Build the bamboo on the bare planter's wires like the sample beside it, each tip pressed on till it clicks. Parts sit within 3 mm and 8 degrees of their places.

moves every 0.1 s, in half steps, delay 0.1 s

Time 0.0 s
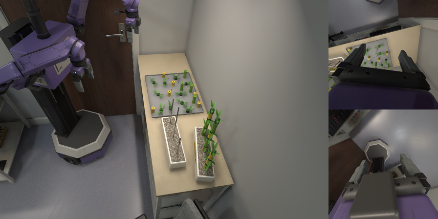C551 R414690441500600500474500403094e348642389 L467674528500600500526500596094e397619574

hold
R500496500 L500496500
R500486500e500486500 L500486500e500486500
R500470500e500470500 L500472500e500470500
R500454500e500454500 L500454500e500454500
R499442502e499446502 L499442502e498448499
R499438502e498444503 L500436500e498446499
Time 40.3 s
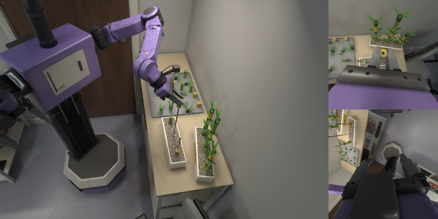C551 R418628328527596513430528434094e333621323 L531666395570571493490500401020e496621483

L499520502
L500514500
hold
L500502500
hold
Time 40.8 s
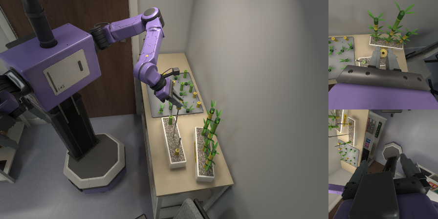C551 R418628328527596513430528434094e333621323 L531669395570571493490500401020e497622483

hold
L500512500
L500528500
L500560500e511526493
L500584500e513536490
L500606500e515544487
L499616502e513546483
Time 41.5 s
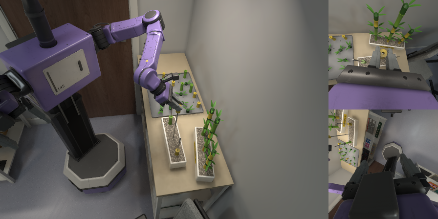C551 R418628328527595513430528434094e333621323 L531677395570571493490500400020e498625482

L499620502e512548481
L499622502e510550477
L500622500e510556477
L500622500e508556476
L499624502e505556471
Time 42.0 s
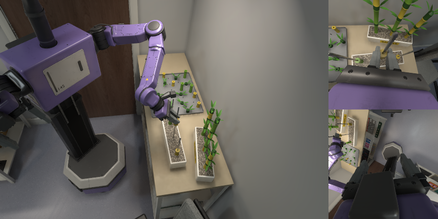C551 R418628328527596513430528434094e333621323 L531703395570571493490500400020e501636478

L499620502e502554471
L499606502e501554473
L499588502e499548479
L499562502
L497542500500500500516
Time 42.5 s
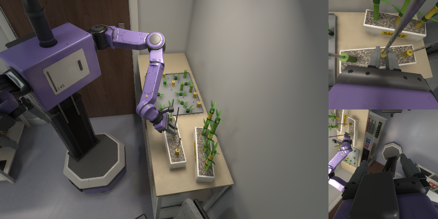C551 R418628328527596513430528434094e332621323 L531727395570571493490500400020e501647472

L500520500
hold
L500502500
hold
hold
L489496501
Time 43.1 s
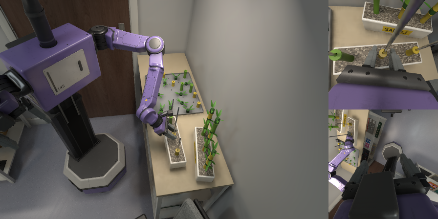C551 R418628328527596513430528434094e333621323 L531733395570571493490500400036e501650470

L473492502
L451486505
L437482507501500498494e500490500
L440484512
L452490519
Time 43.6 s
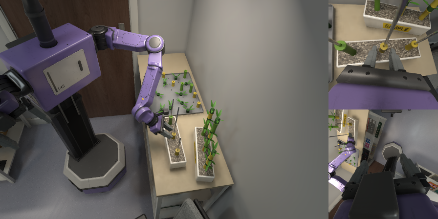C551 R418628328527596513430528434094e333621323 L524731396570571493490500400034e501649470

L464498546502502501497
L471504574e509494560
L479508605500504500500
L492512625500504500500
L507514635500504500500e497496632
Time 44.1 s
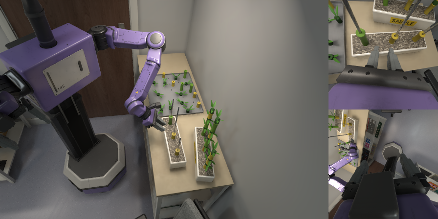C551 R418628327527595513430528434094e333621323 L516730407570571492489500401027e502647478

L520514634500504500500e484504645
L535516631500504500500
L545514628
L553514624500500500500
L556514624500496500500
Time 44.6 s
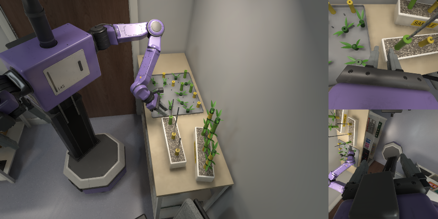C551 R418628328527595513430528434094e333621323 L521733436570571490485500401027e498647509

L561514623500492500500
L562516622500488500500
L564516620500484500500
L561516621500482500500
L560518622501478498500
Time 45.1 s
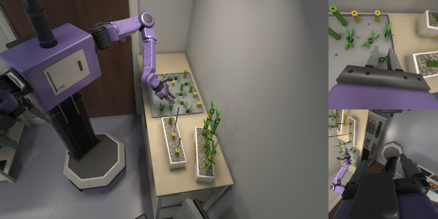C551 R418628328527595513430528434094e333621323 L534737462570571493491500400027e483652535

L556520620501476498500e448522541
L551524608502476501500e467512523
L543524592502478501500
L533522566500482500500
L521520544
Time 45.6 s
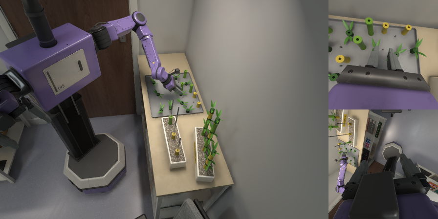C551 R418628328527595513430528434094e333621323 L546741486570571505508500400027e472657544

L510512523501494498500
hold
hold
L500500500500500500500
hold
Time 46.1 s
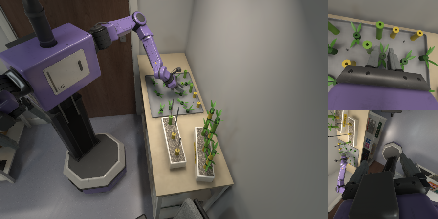C551 R418628328527596513430528434094e333621323 L549744492570571509513500401027e472657544

hold
L500510497
L500520497
L499534494
L501540496
L500540497
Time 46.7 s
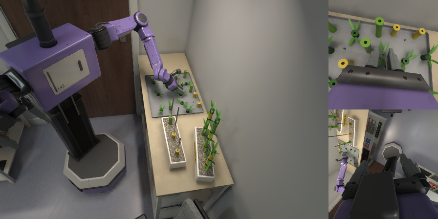C551 R418628328527596513430528434094e333621323 L549748491570571509513500401027e475656542

L500532500
L499520502
hold
hold
L498500499500500500490
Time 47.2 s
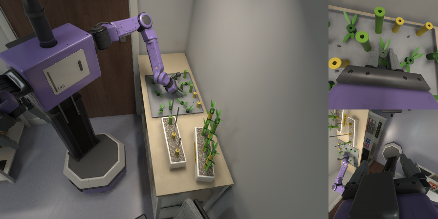C551 R418628328527596513430528434094e333621323 L549753491570571509513500401027e481654537

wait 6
L500500500500500500494
hold
hold
L500488500
L500476500
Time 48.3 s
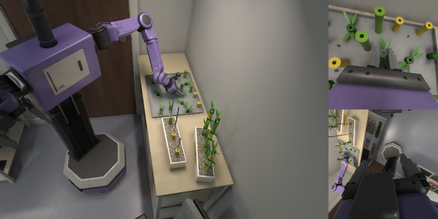C551 R418628328527596513430528434094e333621323 L549753491570571509513500401022e481654536

L499464494500502500500
L495456486500504500500
L492442468500510500500
L485430451500514500500
L482416432500520500500
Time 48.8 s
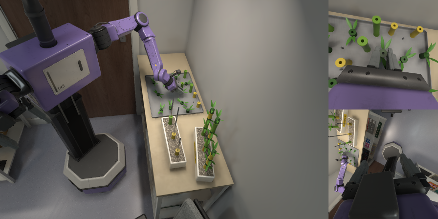C551 R418628328527596513430528434094e333621323 L548745489570571508510500401022e475656542

L477410422500522500500
L477406416498524499500
L476406413498524499500
L476404413500524500500
L473404414500524500500
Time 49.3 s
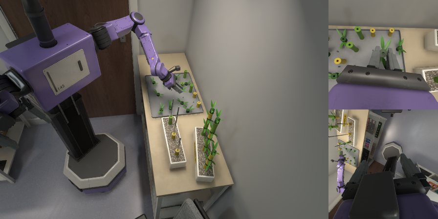C551 R418628328527596513430528434094e333621323 L543726473571571496495500400022e470658545

L473404414500522500500
L471406414500518500500
L472406412
L470408411
L471412407500496500500
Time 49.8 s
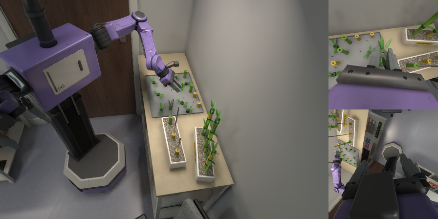C551 R418628328527596513430528434094e333621323 L537706454569571486480500402022e476654541

L471416404500492500500
L472420400500488500500
L473430398500486500500
L475448402500488500500e548422383
L477466412500490500500
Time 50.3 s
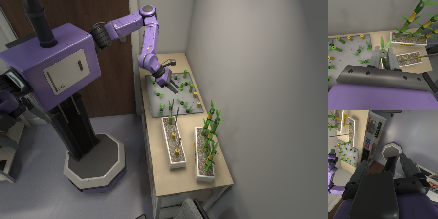C551 R418628328527596513430528434094e333621323 L531688433570571490486500401022e491636522

L480486431
L486498453
L491502475
hold
hold
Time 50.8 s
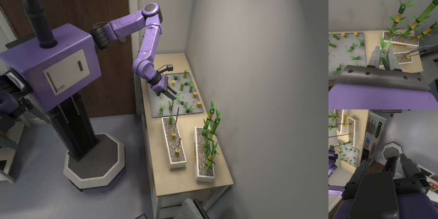C551 R418628327527596513430528434094e333621323 L527684419570571494490501400022e496626504

hold
hold
L500508500
L500514500
L500522500
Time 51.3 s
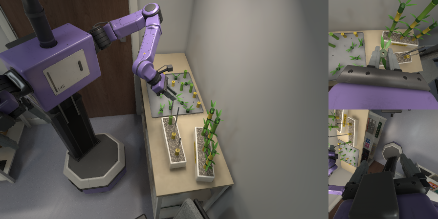C551 R418628328527596513430528434094e333621323 L527685419570571493490500400022e496626504

L500530500
L500548500
L500568500e513528490
L500588500
L500602500
